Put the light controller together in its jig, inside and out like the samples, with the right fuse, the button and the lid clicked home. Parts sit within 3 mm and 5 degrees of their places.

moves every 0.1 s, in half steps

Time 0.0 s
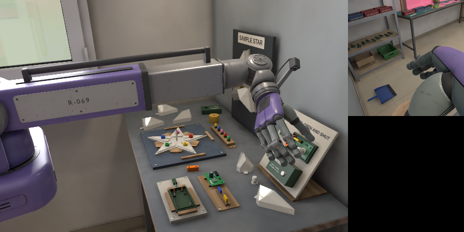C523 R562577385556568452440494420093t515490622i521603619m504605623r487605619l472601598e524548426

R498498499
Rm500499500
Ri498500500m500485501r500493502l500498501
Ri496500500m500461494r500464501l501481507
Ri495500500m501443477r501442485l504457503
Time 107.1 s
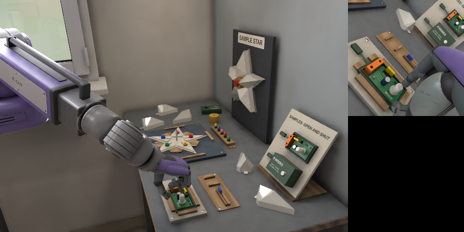C523 R492618405504600503586495552011t515526622i515569623m506536587r492532578l482532570e449562400

R513500509
R527502517
R527512517
R517520511
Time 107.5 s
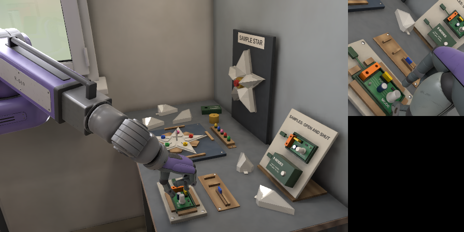C523 R496619407504600503585495552011t515526622i515569623m506536587r492532578l482532570e453563402

R506526506
R501526503
R500518500
hold
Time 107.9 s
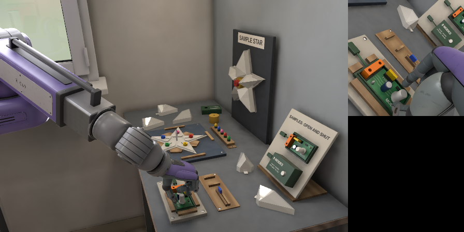C523 R497624408504600503586495552011t515526622i515569623m506536587r492532578l482532570e454567402

hold
R499498502
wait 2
Rt500502500i500497500
Rt500505500i501494499
Ri501494499
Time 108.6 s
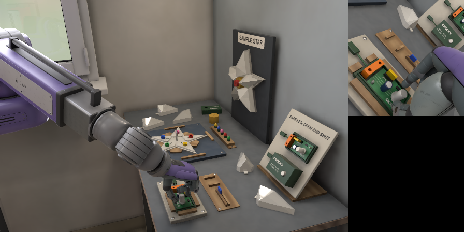C523 R497624408504600503586495552008t515528622i515566623m506536587r492532578l482532570e454567402

Rt500504500i500497500
Rt500504500
Rt500504500
Rt500504500i500498500
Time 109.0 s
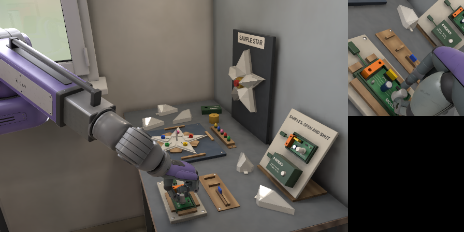C523 R497624408504600503586495552001t515533622i516563622m506536587r492532578l482532570e454567402

Rt500501500i500499500
Rt500505498i501494499m500499498r500499498l501500499
Rt501508497i502490498m500498496r500499496l502499496
Ri501491498m500498496
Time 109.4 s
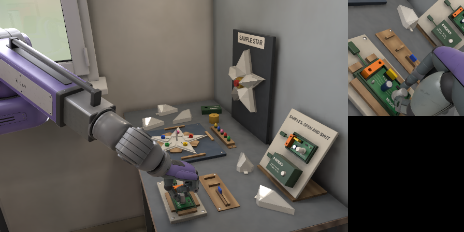C523 R497624408504600503586495552000t515535622i516561622m506536586r492531577l482532569e454567402

Rt501510497i501492498m500498496r500499496l502499496
Rm500498496r500499496l502499496
Rm500499496r500499496l501499496
Rt501509497m500499496r500499496l501499496
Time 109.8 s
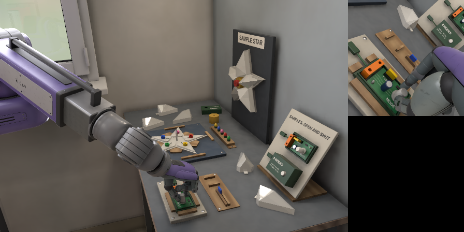C523 R497624408504600503586495552000t515536622i516560622m506533580r492530572l484530563e454567402

Ri501491498m500499496r500499496
R500498500m500499496r500499496l501500498
R500496500m500499496r500499496
Ri501492498m500499496r500499496l500501499
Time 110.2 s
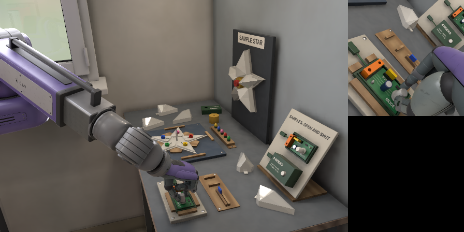C523 R497624408504600503586495552000t515536622i516560622m506532576r492529569l484529560e454567402

hold
Rm500500497r500500497l500501499
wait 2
R500502500
R498506499t502508497i501493498m500501500r499501498
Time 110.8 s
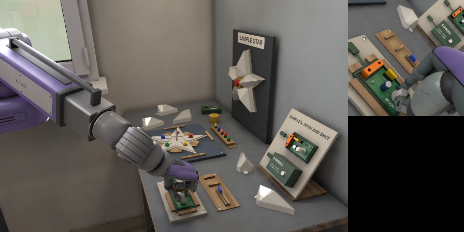C523 R497624408504600503586495552000t515536622i516560622m507532571r492528565l483531557e454567402

hold
hold
hold
hold
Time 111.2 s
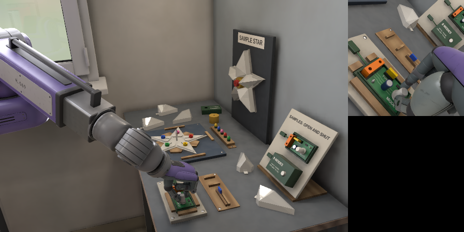C523 R497624408504600503586495552000t516536621i516561622m507533571r492529565l483531557e454567402

Rt502517493i503482494m500500501l501500502
Rt504528486i506470488m500500502r500501500
Rt505534480i507463482m500500501r500500499
Rt505534480m500500499r500500498l501500500
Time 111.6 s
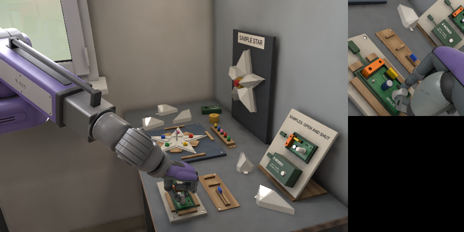C523 R497624408504600503586495552000t515537621i516559622m507533573r492529566l483531558e454567402

hold
Rt505532482i506467484m500500498
Rt505529485i506470486
Rt504525488i504473489r500500498
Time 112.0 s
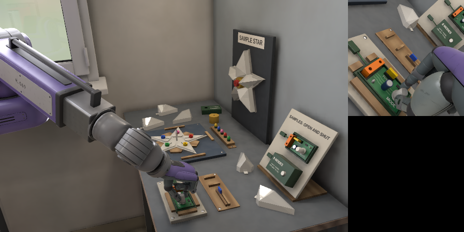C523 R497624408504600503586495552000t515537621i516559622m507533571r492529565l483531557e454567402

Rt504523489i504476490
Rt504524489i504475490
R499506502t504523489
R499508502t505529485i504469486
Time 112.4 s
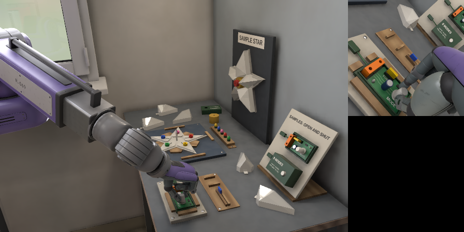C523 R497625408504600503586495552000t515537621i518560622m507533570r492529565l483531557e454567402

Rt506532482i505466483
Rt507533481i506464482
hold
hold
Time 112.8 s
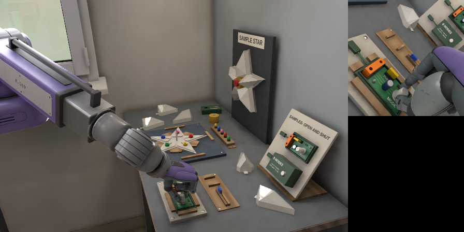C523 R497625408504600503586495552000t515537621i516559622m507533570r492529565l483531557e454568402

R500510500i507465483
R500514500t507530484i507468485
Rt506528486i506470487
R500512500t506526487i506471488
Rt506525487i505472488
Rt506524488i505473489
hold
R502514501t506528486i506469486
R502518501t506529484i506467484
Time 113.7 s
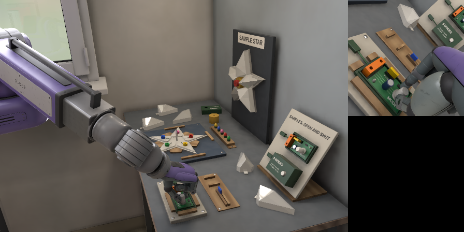C523 R497625408504600503586495552000t515538621i516560622m507533570r492529565l483531557e454568402

R500518500t505530484
R500518500t505531483i507467484
Rt506533481i507464482
Rt506533481
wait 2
R502512501
R502506501
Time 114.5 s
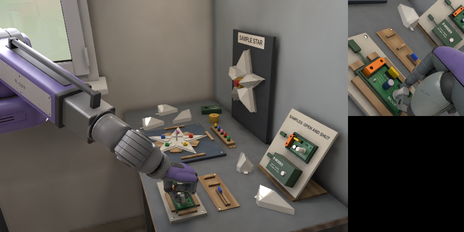C523 R497625408505600503586495551000t514538620i516560622m507533570r492529565l483531557e454568402

R502500501
R500496500
Rt506531483i507466484
R500498500t505530484i506468485
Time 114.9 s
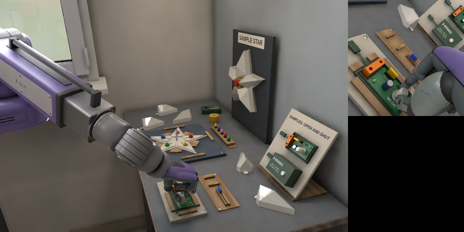C523 R497625408504600503586495552000t514538621i516560622m507533570r492529565l483531557e454568402

Rt505528485i506469486
Rt504527486i505471487
Rt504526487i505472488
R500498500i504473489
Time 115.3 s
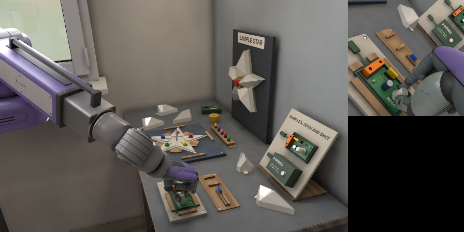C523 R497625408504600503586495552000t514537621i517560622m507533570r492529565l483531557e454567402

R500496500t505528485i505470487
Rt505529484i505469486
hold
R500498500
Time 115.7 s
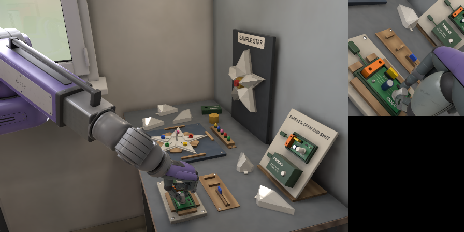C523 R497624408504600503586495552000t515537621i517560622m507533570r492529565l483531557e454567402

Rt504528485i505470487
hold
hold
R499506502t505527486i505471488
R499510502
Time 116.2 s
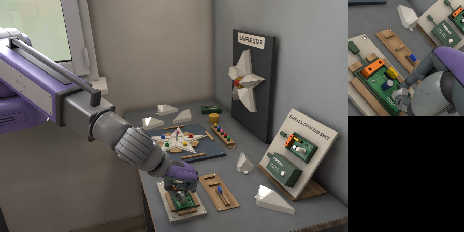C523 R497624408504600503586495552000t515537621i517560622m507533570r492529565l483531557e454567402

hold
Rt504525488i505474490
R500502500t504524488i505475490
Rt504523489i504476491
hold
Rt504524488i504475490
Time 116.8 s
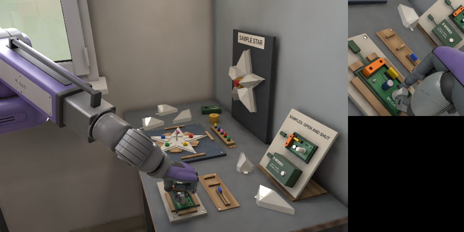C523 R497625408504600503586495552000t515537621i517560622m507533570r492529565l483531557e454568402

hold
Rt502513495i501486496r500500499
Rt499500500i499500500r500500499l500500499
Rt500499500r499500500l499500500
Ri500501500r499500500l500500501
Rt500500499r500500501l501500501
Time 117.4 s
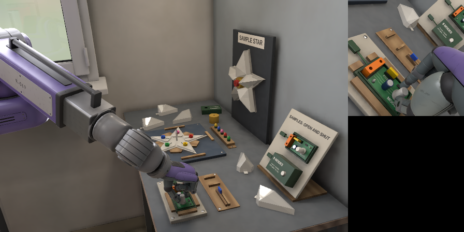C523 R497625408504600503586495552000t515535621i517562622m507533570r492529565l482531557e454568402

Rt500499500i500501500r501500500l501500500
Rt500495500i500504501m500500501l501500501
Rt500492501i498507501m500501508r499501506l500500503
Rt500494501i498504501m500501511r499501507l500501508
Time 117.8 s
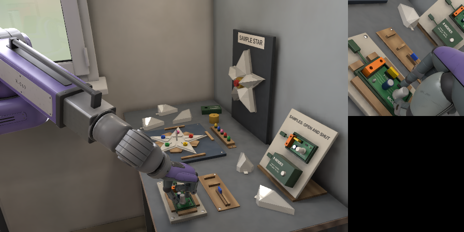C523 R497625408504600503586495552005t515530621i516567623m507533575r492529568l483530559e454568402

Rm500502511r499501505l500500506
Rm500501504r500501503l499501506
Rm500502505r500501503
Rm500502504r500501503
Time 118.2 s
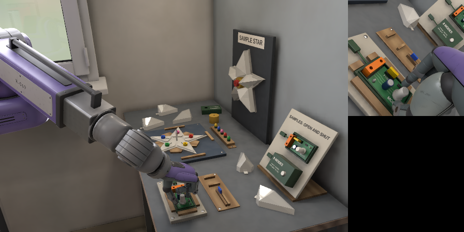C523 R497625408504600503586495552008t515528622i516568623m507534583r492530573l482531565e454568402

Rr499501503l500501502
Rr499501503l500501505
R500496500
R500478500l500501502
R498458504504500502500m500500501l500500501
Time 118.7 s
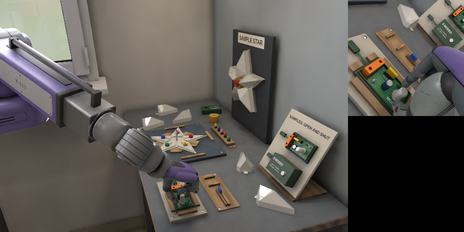C523 R497624408504600503586495552009t515528622i515568623m507536586r491532578l482532570e454567402

R493454512518502512500
R488464526534502521500t500499500i499501500
R484476542543504525500t500495500i499504500
R478482558547506527500t501492500i500508500
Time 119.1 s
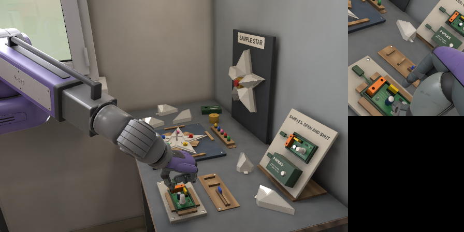C523 R495616413493597522587495549011t514526622i515569623m507536587r491532578l481532570e456562399

R473488576548508528500t500490500i500510500
R472492590547508527500t500489500i500511500
R473496601544510524500t500489500i500511499
R476498608541510520500t500489500i500511499
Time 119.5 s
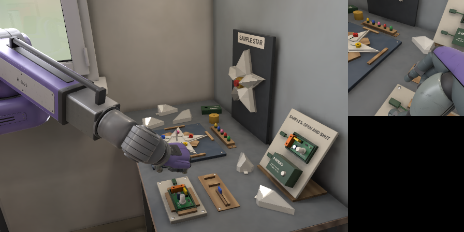C523 R489614432478582552590497543030t515513622i515582623m507536587r491532578l481532570e456567404

R480498609536510517500t500489500i500511499
R485500612531510514500t500488500i500510498
R491500613524510511500t500488500i500510498
R496500614520510509500t500489500i500510498
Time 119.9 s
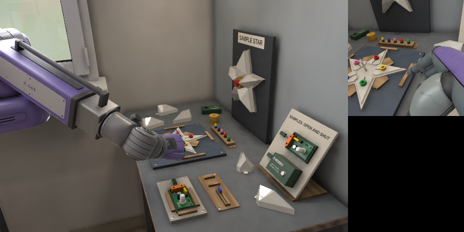C523 R486613455474566570593498536052t515499622i515595621m507536587r491532578l481532570e453573418

R500500614517510507500t501491500i501508498
R505500614513510505500
R509500614510510503500
R514500614504510500500t500499500
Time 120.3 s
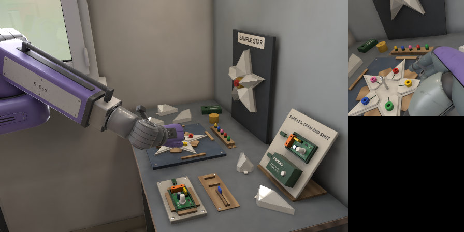C523 R487613479476558578595499530064t516490622i516603619m507536587r491532578l481532570e451576436

R518500614502510501500
R523500614498510499500
R526498612496510498500
R531498612492510498500
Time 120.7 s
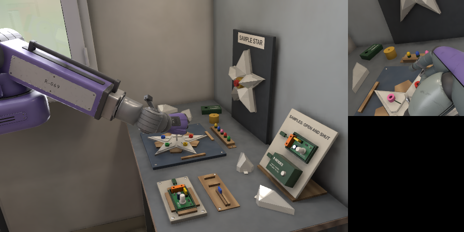C523 R492613502481559579597499524065t515490622i516603619m507536587r491532578l481532570e453575456

R535498612490510497500
R537498608487510495500
R541498609484510496500
R543496610482510495500
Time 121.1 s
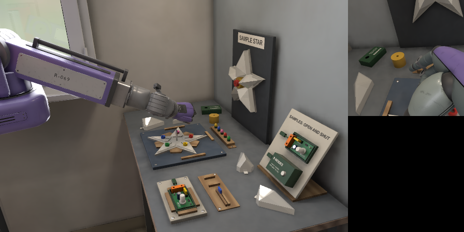C523 R499613524486566574598500518065t515490622i516603619m507536587r491532578l481532570e457572476

R546496609478508495500
R548498605475508496500
R552496605473508495500
R554496606470508493500
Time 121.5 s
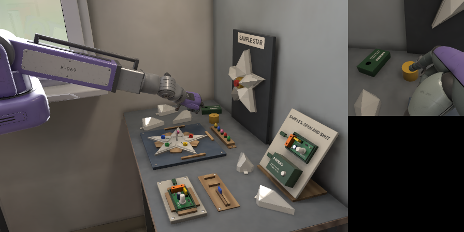C523 R510613546491578562599501513065t515490622i516603619m507536587r491532578l481532570e465568500

R556496607467508494500
R559498606463508494500
R559500605458508493500
R559502602453508495500
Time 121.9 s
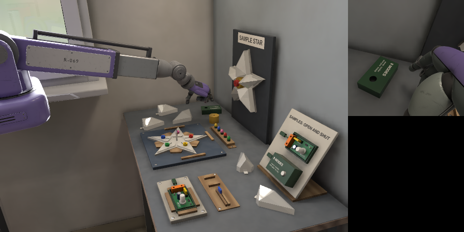C523 R522614567496592540600501508065t515490622i516603619m507536587r491532578l481532570e475563529

R555504591450506496500
R550508579450506496500
R536512556459504496500
R520512531470502497500
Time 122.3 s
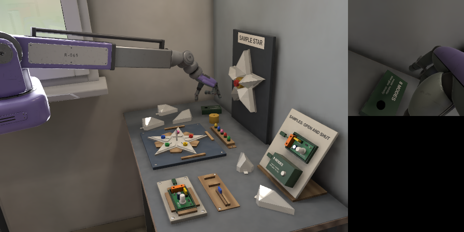C523 R531616582499599511600501504065t515490622i516603619m507536587r491532578l481532570e486561558

R508506511483500498500
hold
hold
R496498498500500500500
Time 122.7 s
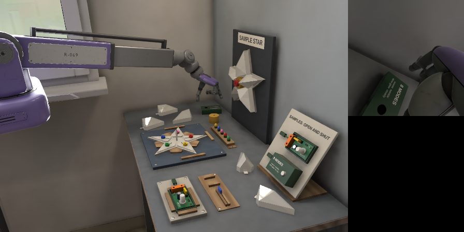C523 R533617584500600500600500504065t515490622i516603619m507536587r491532578l481532570e487562563

R498498499
R501508498
R503526495
R505536496
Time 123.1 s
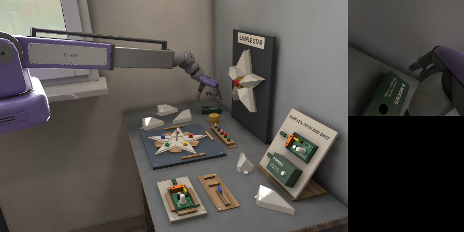C523 R533619584500600500600500504065t515490622i516603619m507536587r491532578l481532570e487564563

R505534496500502500500
R503530495
R502526496
R502526496
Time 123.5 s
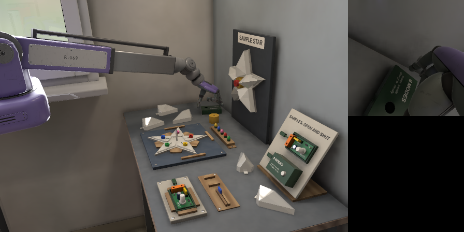C523 R534627583500600500600500503065t515490622i516603619m507536587r491532578l481532570e488570563

R502524496
R502518496
hold
R499500497
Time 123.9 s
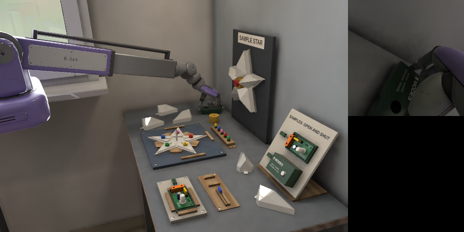C523 R535631583500600500600500503065t515490622i516603619m507536587r491532578l481532570e489574563

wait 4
R499496497
R500496496
hold
R499496497
hold
hold
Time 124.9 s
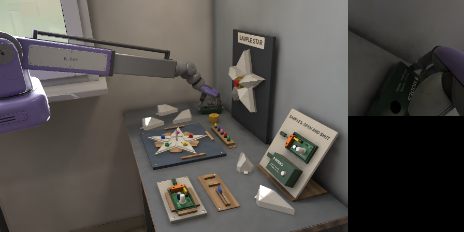C523 R535631583500600500600500503065t515490622i516603619m507536587r491532578l481532570e488574563

Rt500504500i500497501
Rt500503501i500498501
Rt500508501i500493502m500499498r500499498l501500499
Rt500513502i500489503m500498496r500499496l502499496
Rt500515502i500487503m500498496
Ri500487503m500498496r500499496l502500496
Rt500515501i500487503m500498496r500499496l502500496
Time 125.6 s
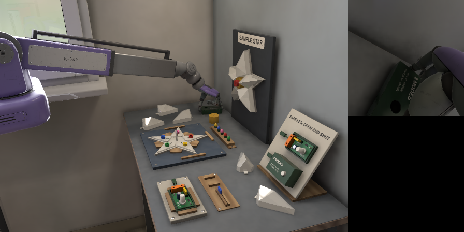C523 R535631583500600500600500503059t515493623i516600620m507534583r491531575l483531566e488574563

Rm500498496r500499496l501500496
Rm500499496r500499496l501499496
Rm500499496r500499496l500499496
Rm500499496r500499496
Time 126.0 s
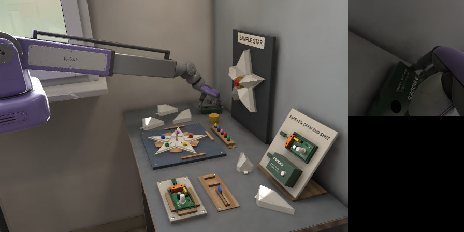C523 R535631583500600500600500503058t515493622i516601619m507532578r491530571l484530561e488574563

R499494497m500499496r500499496l500500498
R496472495m500500496r500500496
R487448491500498500500r500500496l501501499
R463432476500494500500
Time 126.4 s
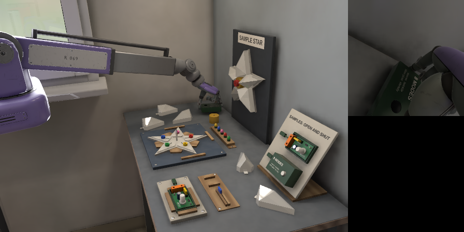C523 R534628583500600500600500503058t515493622i516601619m507531573r491529567l483530558e487569562

R439432458502492501500m500501498r500500496
R421438444502490501500
R417452435500488500500
R416462428500484500500
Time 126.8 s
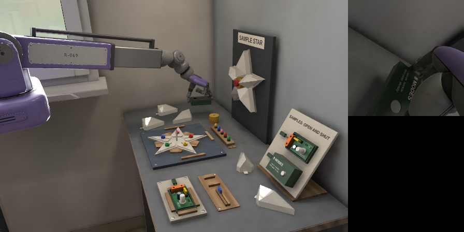C523 R519614572500600500599500510058t515493622i516601619m507532571r492529565l484531556e473559550

R422466422500480500500
R429470412500478500500
R440474404499474502500
R460478397499470502500
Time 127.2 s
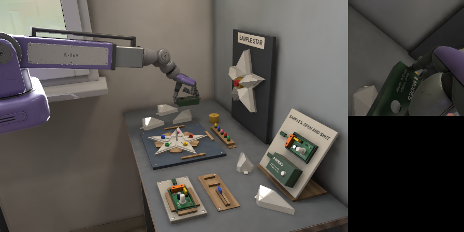C523 R504608555500600500597500526058t515493622i516601619m507532571r492529565l484531556e458553530

R477480390500466500500
R498484385500464500500
R514486385500464500500
R525488386500462500500
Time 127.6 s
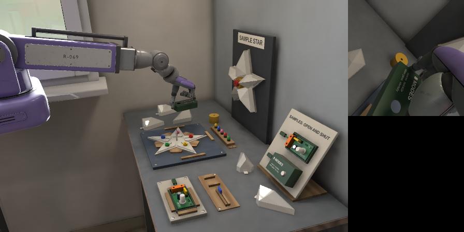C523 R503605533500600500587499549058t515493622i516601619m507532571r492529565l484531556e458550505

R527492387500460500500
R525494386497460501500
R522494387498462499500
R519494385500462500500
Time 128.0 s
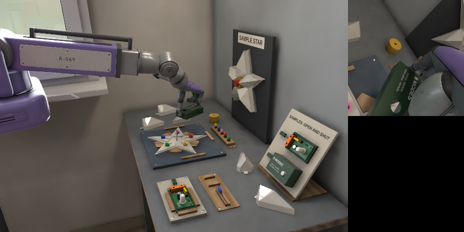C523 R508603509500600500571499571058t515493622i516601619m507532571r492529565l484531556e466549482

R512496384500460500500
R505496385498460499500t502515502m500500499l500500501
R501496385498462499500
R494498385497464501500
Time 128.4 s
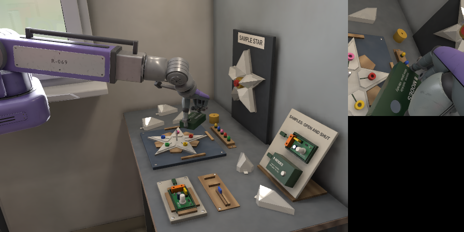C523 R509603486501600501549498587059t516493622i516601619m507533570r492529565l483531556e474549460

R489500385499464502500
R486500386499464502500t500515502
R485500385497464501500
R480500385497464501500
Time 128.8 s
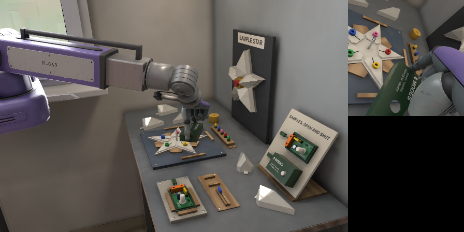C523 R507603462501600502525498597059t516493622i516601619m507533570r492529564l483531556e478549439

R477502386497464501500
R477504387496464503500
R477508387496464503500
R476512389497464501500t499515502i500488503
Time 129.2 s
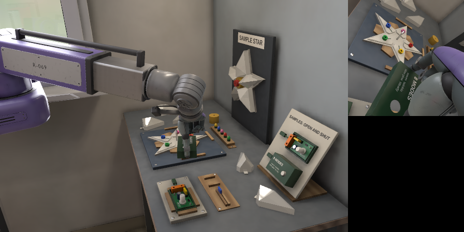C523 R502603439501600502500498600058t516493622i516601619m507533570r492529564l483531556e482550419

R476520389499466502500
R477536399498468504500
R480552410496472503500
R487558443496480503500
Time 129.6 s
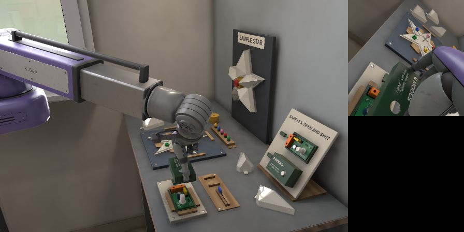C523 R497610418501600503478498597059t515492622i516600620m507533570r492529564l483531556e485556401

R494552474
R497532494
hold
R500500500498498499500
